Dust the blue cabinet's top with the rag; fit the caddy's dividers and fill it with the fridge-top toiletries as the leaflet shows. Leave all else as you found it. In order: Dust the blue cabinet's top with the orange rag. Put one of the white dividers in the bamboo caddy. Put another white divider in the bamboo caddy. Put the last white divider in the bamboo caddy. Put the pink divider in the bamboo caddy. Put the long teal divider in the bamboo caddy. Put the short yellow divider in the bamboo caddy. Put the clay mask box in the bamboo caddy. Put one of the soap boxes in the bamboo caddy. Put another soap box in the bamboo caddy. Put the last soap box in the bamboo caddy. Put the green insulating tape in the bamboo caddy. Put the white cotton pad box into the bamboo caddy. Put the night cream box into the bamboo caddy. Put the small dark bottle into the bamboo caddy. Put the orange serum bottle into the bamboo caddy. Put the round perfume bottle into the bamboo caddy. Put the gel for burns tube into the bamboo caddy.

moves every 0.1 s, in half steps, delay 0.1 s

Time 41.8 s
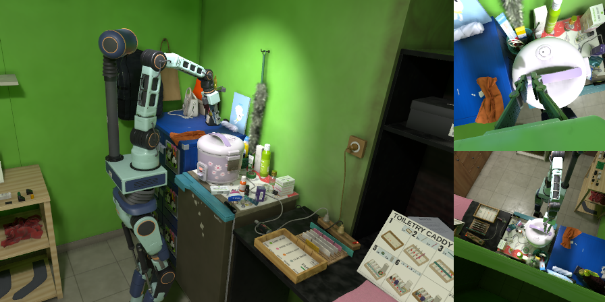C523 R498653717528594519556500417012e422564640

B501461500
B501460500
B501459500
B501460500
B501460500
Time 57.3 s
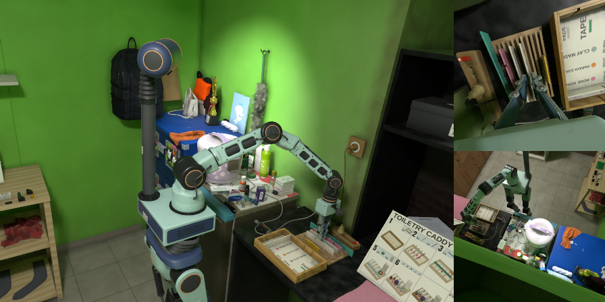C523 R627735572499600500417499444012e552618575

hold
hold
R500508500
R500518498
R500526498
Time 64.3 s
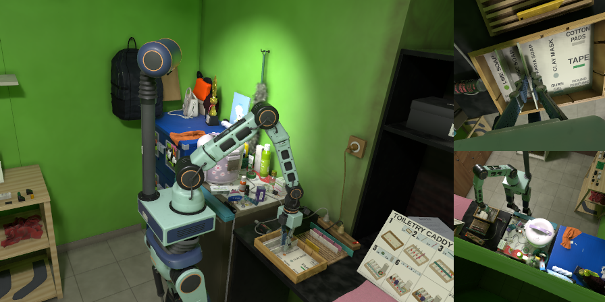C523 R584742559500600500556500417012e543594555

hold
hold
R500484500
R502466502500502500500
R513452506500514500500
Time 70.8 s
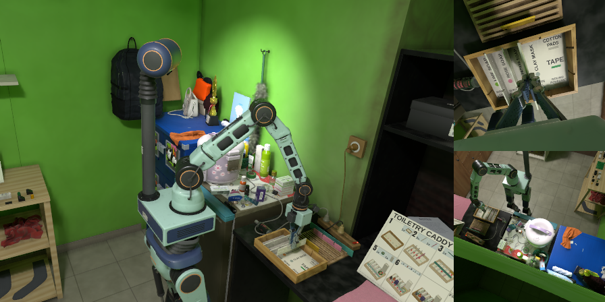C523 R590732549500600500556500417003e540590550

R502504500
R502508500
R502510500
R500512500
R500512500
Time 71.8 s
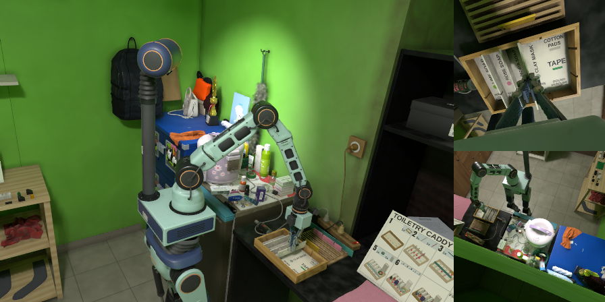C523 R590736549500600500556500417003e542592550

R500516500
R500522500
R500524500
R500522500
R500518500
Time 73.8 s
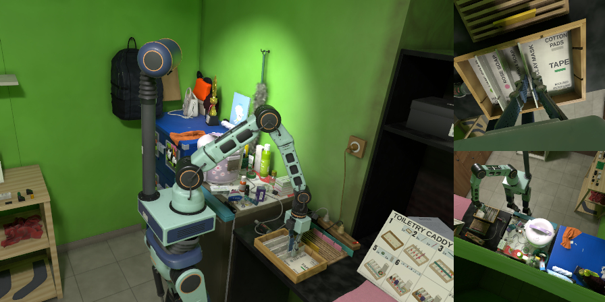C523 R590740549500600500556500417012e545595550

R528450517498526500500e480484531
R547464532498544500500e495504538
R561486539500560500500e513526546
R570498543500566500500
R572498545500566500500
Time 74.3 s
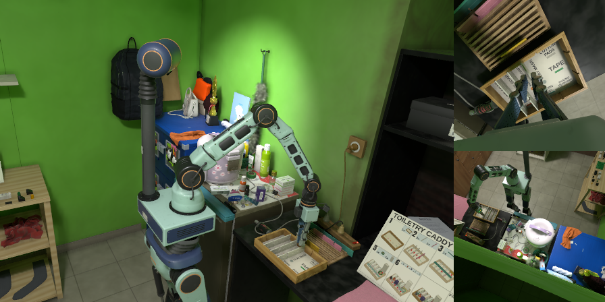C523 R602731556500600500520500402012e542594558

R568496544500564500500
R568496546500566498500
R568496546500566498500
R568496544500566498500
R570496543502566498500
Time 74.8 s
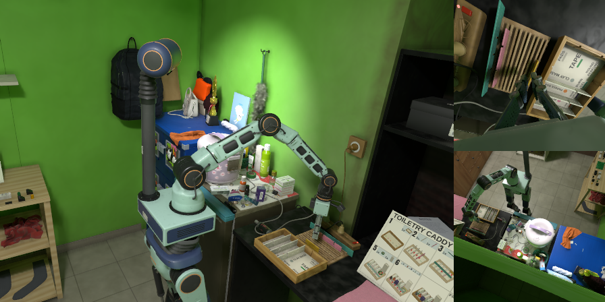C523 R620730569499600500460499408012e548608570

R570498543501566496500
R561506539500560498500
R549512533500552498500
R532524518500532498500
R516528507
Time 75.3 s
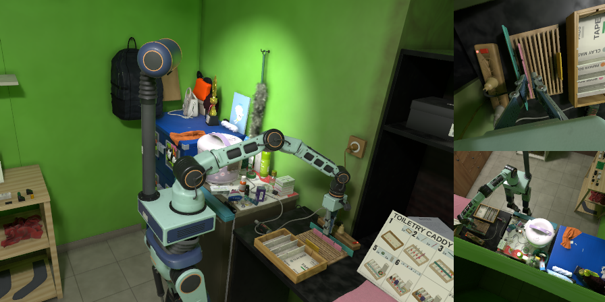C523 R636731579499600500418499442012e555626575

R506522501502502498500
hold
hold
hold
R498508500
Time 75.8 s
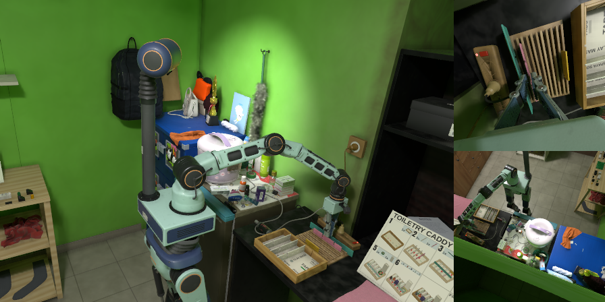C523 R637735579500600500417500444012e557630575

R500518500
R500526500
R500530498
R500528500
R500522500
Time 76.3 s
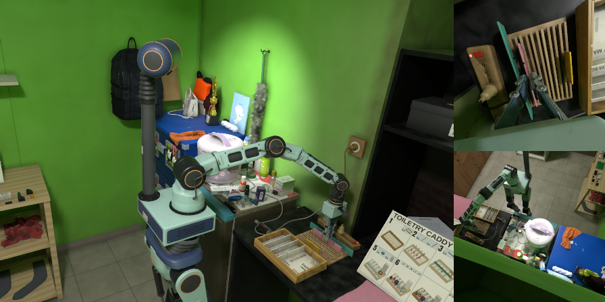C523 R637741579500600500417500444012e557633575

R500512500
hold
R500500500
R500500500500500500488
hold
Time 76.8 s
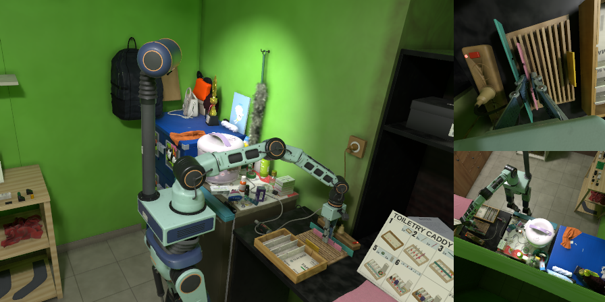C523 R637743579500600500417500444012e558635575

hold
hold
hold
hold
hold
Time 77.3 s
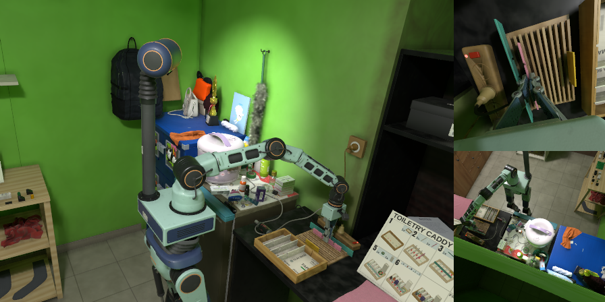C523 R637743579500600500417500444003e558635575

hold
R500486500
R500466500
R500440500
R495426495500496500500
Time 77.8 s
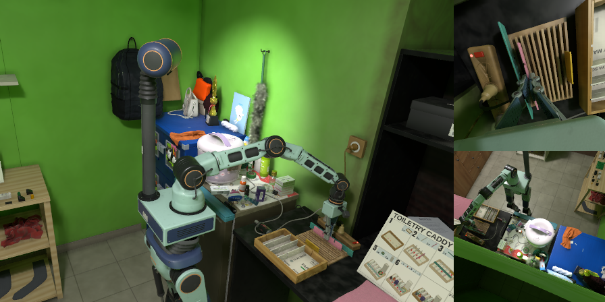C523 R637738579500600500417500444003e557633575

R477442478500476500500
R457474459498454502500
R447492449498442502500
R444498446500438502500
R443500446500438502500
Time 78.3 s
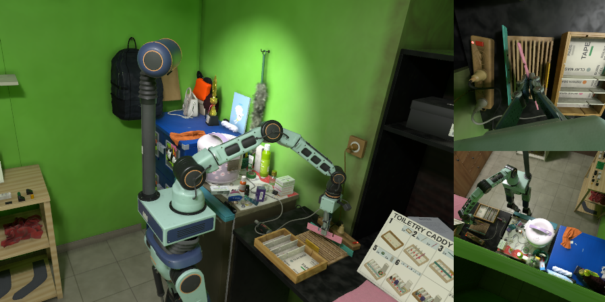C523 R628728570501600500442500419003e552616572

R443500446498438502500e482450471
R444500446498438502500e482454469
R444500444500436502500e482456461
R444500446500436502500e483458454
R445498448500438502500
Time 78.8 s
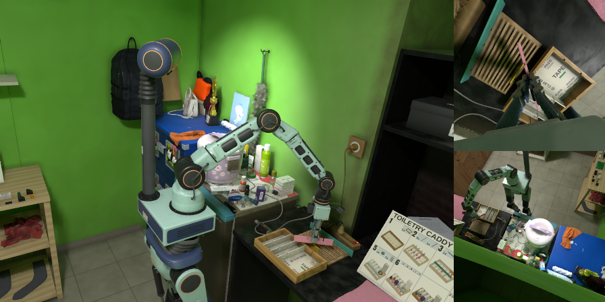C523 R612728555501600500497500400003e547601563

R444498446498438502500
R444500446498438502500
R450506453500446502500
R460512461500456502500
R477520478500474502500
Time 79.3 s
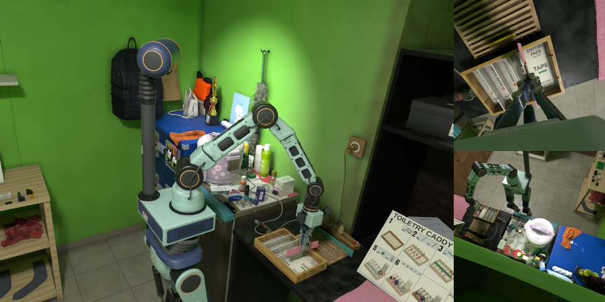C523 R598729541500600500550500413003e542592550

R493524493
R500516500
hold
hold
hold
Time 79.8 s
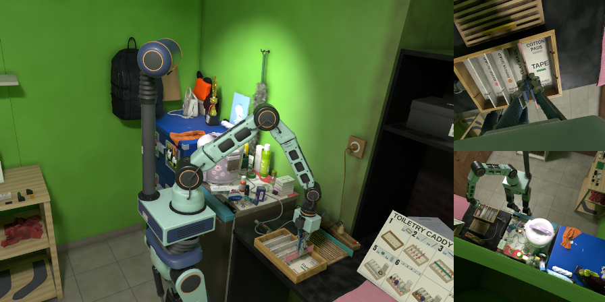C523 R596732540499600500556501417003e543593547

R502502500
R504506499
R502510500
R500512502
R500512500
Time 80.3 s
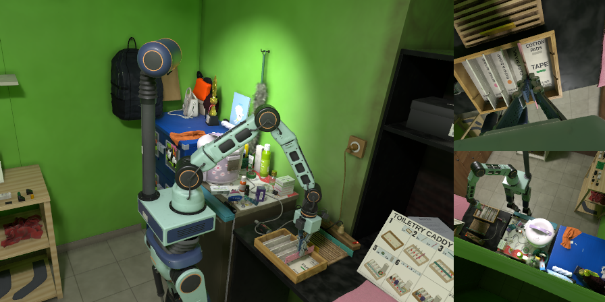C523 R597734540499600500556501417003e544594546

R500512500
R500506498500500498500
hold
hold
hold
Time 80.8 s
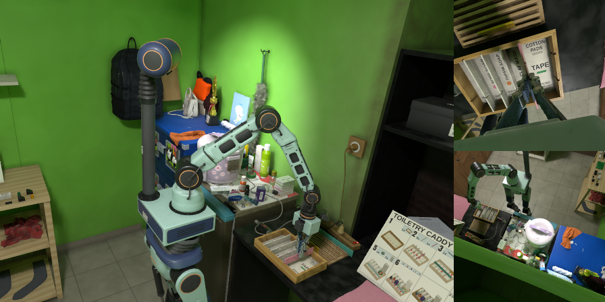C523 R597736540500600500556500417003e545595547

R500508500
R500516500
R500522500
R500522500
R500522500
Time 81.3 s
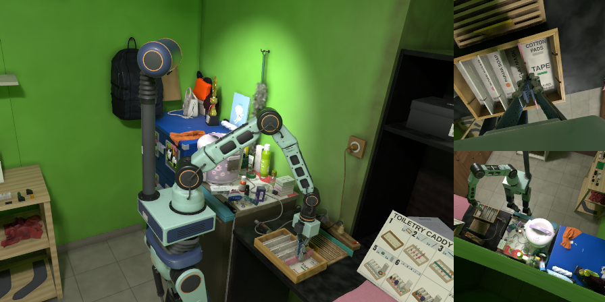C523 R597738540500600500556500417003e546597547

R502518500
R500510500
hold
hold
R500504500500500500510
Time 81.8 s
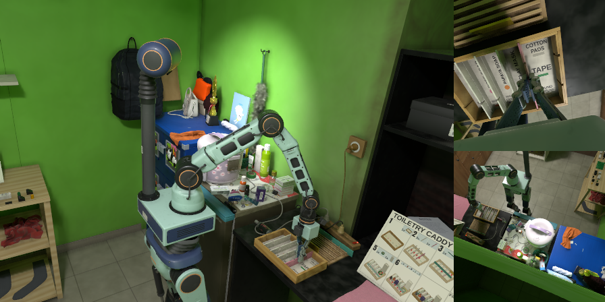C523 R597742540500600500556500417003e548599547

R500504500500500500506
R500502500
hold
hold
R500498498
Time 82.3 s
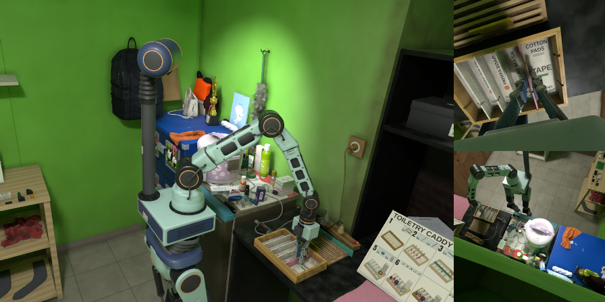C523 R597742540500600500556500417012e548599547

hold
hold
hold
R498484500
R501466504500498500500
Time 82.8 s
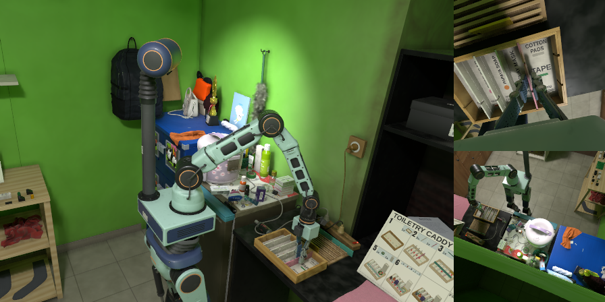C523 R597741540500600500556500417012e548599546

R513450514500488500500
R528448527500474500500
R544466546500454502500
R557488560500440502500
R564498567500434500500
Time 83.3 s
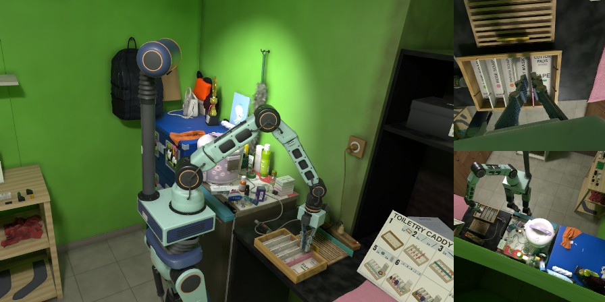C523 R604731547500600500576500434012e544594548

R564498565500436500500
R562498567500434500500
R564498567500434500500
R564498567500436498500
R565498569502434498500
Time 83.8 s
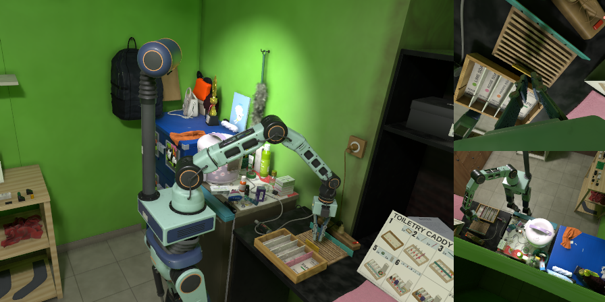C523 R621730565499600500600501491012e552606551

R565498569502434500500
R562500565500436500500
R556506558500440498500
R548512550502448498500
R530524531502470498500
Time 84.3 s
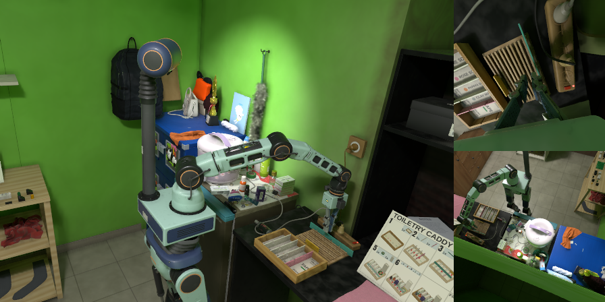C523 R638730582499600499587501549012e560625557

R513530514
R505520503
hold
hold
R500500500500500500500
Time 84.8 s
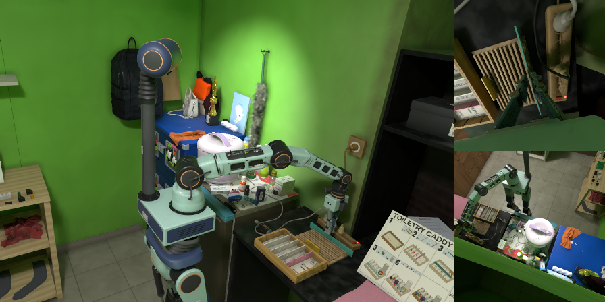C523 R640735585500600500583500556012e562634559

hold
hold
R498508502
R497516505
R499526504
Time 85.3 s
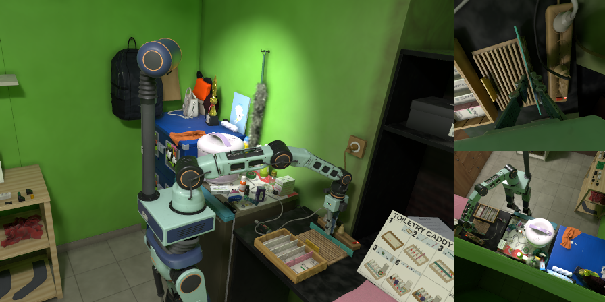C523 R640736585500600500583500556012e562634559

R500530502
R500526500
R500522500
hold
R500504500
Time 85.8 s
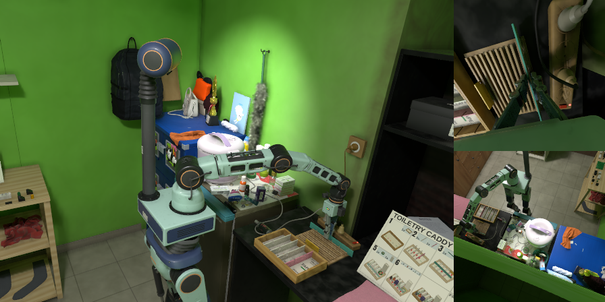C523 R640742586500600500583500556012e563639560

hold
R500500500500500500488
hold
hold
hold
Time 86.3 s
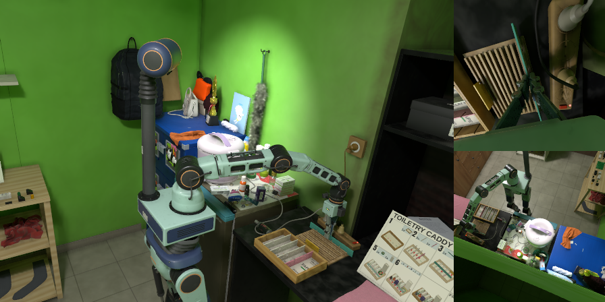C523 R640743586500600500583500556003e563639560

hold
hold
R500484500
R500464500
R498434498
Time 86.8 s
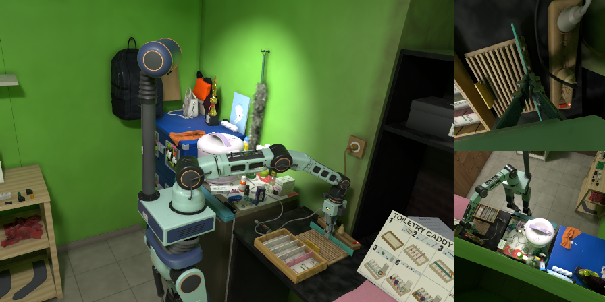C523 R640741586500600500583500556003e563638560

R486422493
R458444474
R428480455
R411498442
R407498441
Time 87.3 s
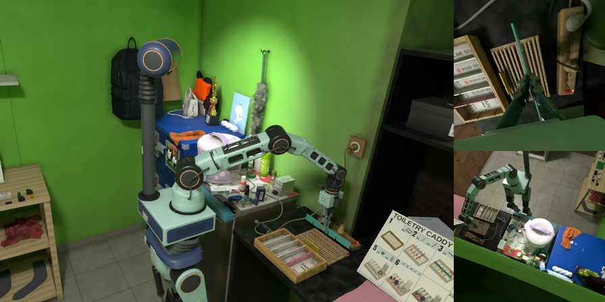C523 R629728579501600500583499556003e558617555

R405500443e458424472
R408500445e458436476
R408500445e460444473
R407500441e460448471
R407500441e460452471
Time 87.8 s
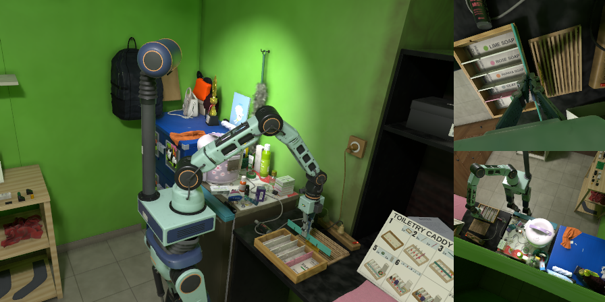C523 R604728564501600500583499556003e546596546

R407502443e460458471
R414504448e465466476
R426508455500500502500e474476481
R458516474
R486526491
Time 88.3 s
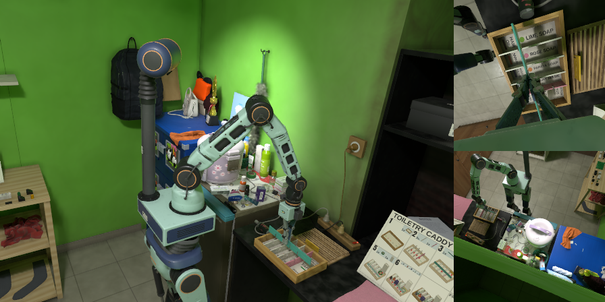C523 R582729550501600500583499556003e535585539

R500520500
hold
hold
R500500500
hold
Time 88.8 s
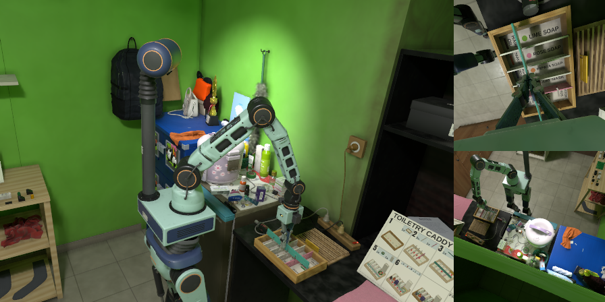C523 R581732550500600500583500556003e537587539

R500502500
R498504502
R498504502
R500504500
R500506500
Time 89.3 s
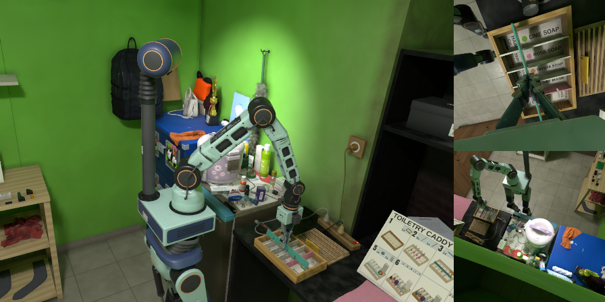C523 R581733550500600500583500556003e537587539

R500510500
R500512500
R500514500
hold
hold
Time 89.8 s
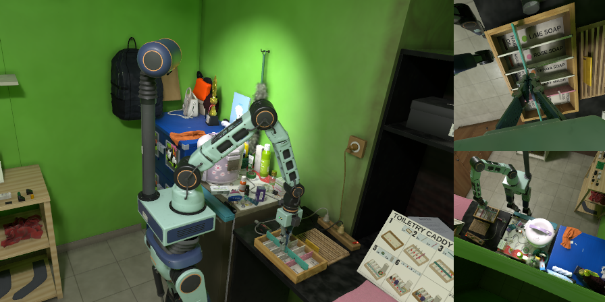C523 R581736550500600500583500556003e539589540

hold
R500508498
R500516498
R502522500
R502524500
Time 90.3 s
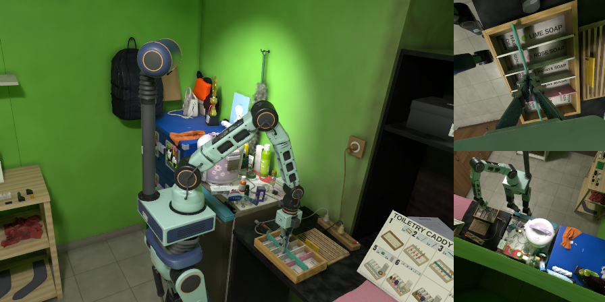C523 R581738550500600500583500556003e540590540

R502522500
R500518498
R500510498
hold
hold
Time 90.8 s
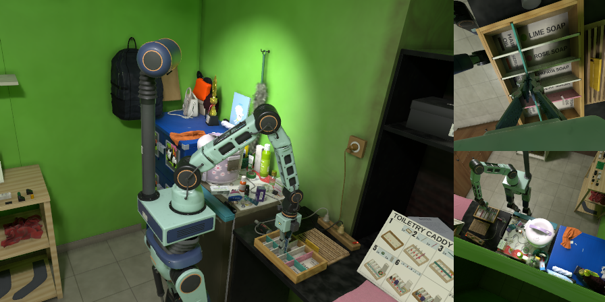C523 R581742550500600500583500556003e543593540

R502504498500500500510
R502504498500500500506
R500500500
R498496502
hold
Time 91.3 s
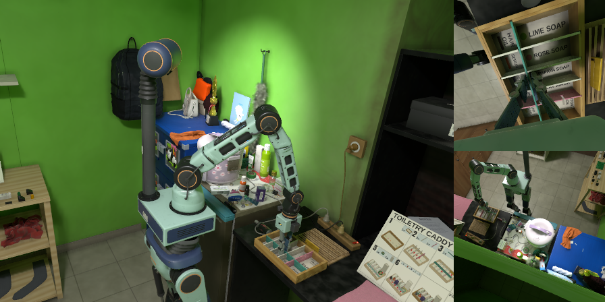C523 R581743550500600500583500556012e543593540

hold
hold
hold
hold
R500484500
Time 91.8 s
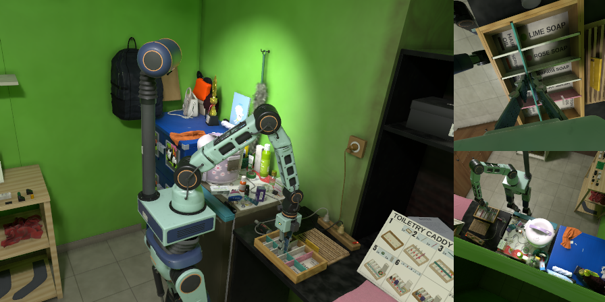C523 R581742550500600500583500556012e543593540

R504468501
R518450509
R540446517
R567462528
R587482540
